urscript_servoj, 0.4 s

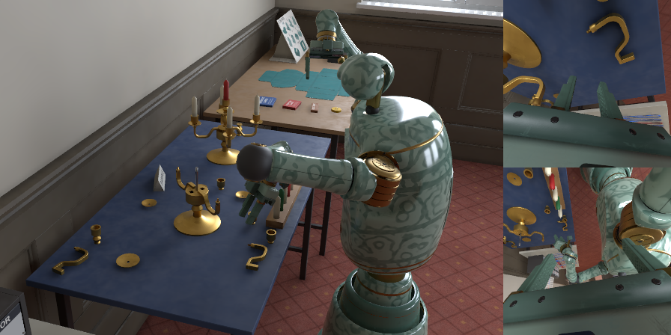R joints 83 92 -15 114 -78 142 86, 255 -333 440, -7 65 -76, -99 -10 1, 110. L joints 117 19 -112 126 -144 112 106, 445 110 123, 40 28 -87, -58 82 0, 36. Torso joints 231. Base. Camera 245 1487 985, 12 -89 -45, -99 -15 3
servoj([1.4400, 1.6127, -0.2704, 1.9876, -1.3597, 2.4786, 1.5063]) # right
rq_move(0) # right
servoj([2.0336, 0.3378, -1.9483, 2.1949, -2.5175, 1.9521, 1.8496]) # left
rq_move(171) # left
set_torso([0.231])
set_base([0.000, 0.000, 0.0000])

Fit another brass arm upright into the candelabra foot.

servoj([1.4413, 1.6089, -0.2678, 1.9884, -1.3604, 2.4791, 1.5115]) # right
servoj([1.9668, 0.4357, -1.9005, 2.2226, -2.4460, 1.8073, 1.7038]) # left
set_base([0.000, 0.000, -0.0002])
